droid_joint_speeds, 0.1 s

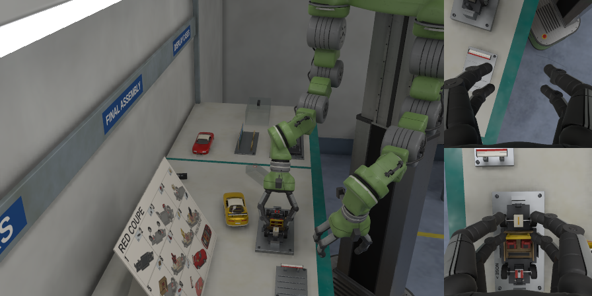R joints -26 -20 68 53 35 -93 98, 508 47 65, 28 28 -92, 71 -70 0, 38, tips 18 -27 147, 18 27 146, -18 27 146, -18 -27 147. L joints 19 11 56 34 122 165 62, 513 279 122, -20 -34 -92, -87 49 0, 75, tips 18 46 147, 18 -46 147, -18 -46 147, -18 46 147. Torso joints 739. Base. Camera 1337 876 875, -54 -72 -44, -80 60 0

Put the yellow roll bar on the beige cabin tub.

[0.00, 0.00, 0.00, 0.00, 0.00, 0.00, 0.00, 0.64, 0.000, -0.045, 0.000, 0.000, 0.044, 0.000, 0.000, 0.049, 0.001, 0.000, -0.054, 0.002, 0.00, 0.00, 0.00, 0.00, 0.00, 0.00, 0.00, 0.40, 0.000, 0.000, 0.000, 0.000, 0.000, 0.000, 0.000, 0.000, 0.000, 0.000, 0.000, 0.000, 0.000, 0.000, 0.000, 0.00]
